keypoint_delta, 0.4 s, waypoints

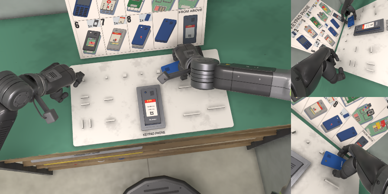R 109 867 375, 0 100 1, -20 -1 98, 55, tips 15 12 124, 23 82 126, 7 82 125, -10 40 66, -22 39 59. L -224 808 275, 0 100 -1, -67 -1 -74, 13, tips 18 -27 107, 17 -67 108, 7 -43 74, -10 -40 66, -21 -39 59. Base. Camera 892, 0 95 30, 100 1 0

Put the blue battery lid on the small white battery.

R500501500512502505489500498t500500500i500500500m500500500r500501500l500500500 L500500500497500496503500503t500500500i500500500m500500500r500500500l500499500 B500500500
